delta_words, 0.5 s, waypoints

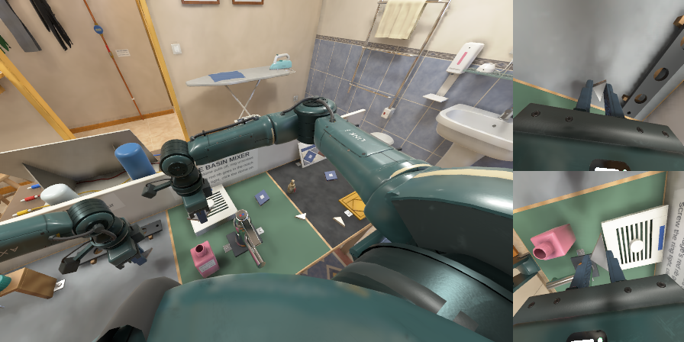R -159 431 271, 1 100 1, -49 0 87, 28. L -336 518 187, 0 100 0, -63 0 77, 21. Base. Camera 1407, 0 69 72, 100 0 0

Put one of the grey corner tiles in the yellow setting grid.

R left 7 away 64 tipaway 0 close 7 L right 3 up 115 away 33 cw 34 close 7 B500500500
